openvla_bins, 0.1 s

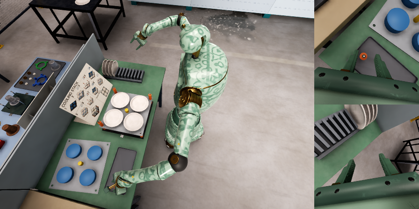R -200 -524 1308, -62 29 73, -65 -72 -27, 63. L -260 496 901, -49 55 67, -30 -83 47, 42. Base. Camera 1127, -2 -49 -87

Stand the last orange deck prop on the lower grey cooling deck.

128 128 128 128 128 128 146 128 129 128 128 128 128 97 128 128 128
